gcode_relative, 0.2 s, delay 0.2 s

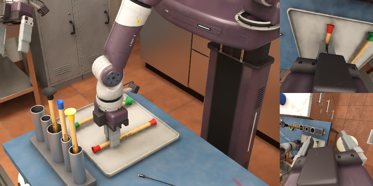R 642 -191 1095, 45 43 -78, 36 -89 -28, 94. L 509 89 878, 0 0 -100, -4 -100 0, 10. Base. Camera 922 736 1554, -51 -65 -56, -78 62 -1

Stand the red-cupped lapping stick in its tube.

T1 G91 G1 X-0.3 Y0.0 Z0.2
T2 G91 G1 X1.5 Y-2.2 Z38.1 A-1.4 B-6.6 C-1.1 S0.4
